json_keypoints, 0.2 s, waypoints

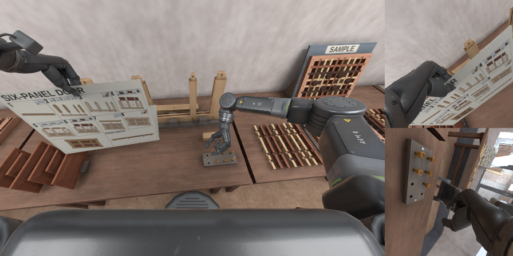R 313 -82 150, -38 73 -57, -77 -59 -24, 15, tips 15 26 124, 15 68 126, 6 43 74, -10 40 66, -22 39 60. L 394 371 411, 0 0 -100, -100 -2 0, 0, tips 16 -41 125, 22 -54 125, 5 -52 125, -12 -50 121, -28 -51 109. Base. Head 0 55. Camera 63 1 677, 57 0 -82, 0 -100 0
{"right": {"points": [359.3, -169.3, 217.8, 326.8, -71.4, 154.2, 300.0, -92.1, 145.6], "thumb": [14.7, 25.7, 124.3], "index": [15.3, 67.9, 125.6], "middle": [6.1, 43.4, 74.5], "ring": [-10.0, 40.5, 66.2], "little": [-21.7, 39.1, 59.7]}, "left": {"points": [394.4, 371.6, 530.6, 384.1, 371.0, 410.6, 404.1, 371.3, 410.6], "thumb": [15.8, -40.5, 124.6], "index": [22.0, -53.8, 125.2], "middle": [4.9, -51.6, 125.4], "ring": [-12.2, -49.9, 121.3], "little": [-27.6, -51.3, 108.7]}, "base": [0.0, 0.0, 0.000], "head": [-0.001, 0.958]}

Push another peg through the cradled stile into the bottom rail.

{"right": {"points": [363.5, -202.3, 203.6, 321.6, -104.6, 145.5, 293.7, -124.9, 141.7], "thumb": [14.9, 26.2, 124.3], "index": [15.1, 67.6, 125.6], "middle": [5.7, 43.5, 74.0], "ring": [-10.0, 40.5, 66.3], "little": [-21.5, 39.1, 59.8]}, "left": {"points": [394.3, 371.5, 531.3, 384.0, 371.0, 411.3, 404.2, 371.3, 411.3], "thumb": [15.1, -66.5, 112.6], "index": [20.0, -39.4, 118.8], "middle": [5.0, -43.2, 120.6], "ring": [-12.1, -46.3, 119.1], "little": [-27.1, -50.5, 108.6]}, "base": [0.0, 0.1, 0.000]}
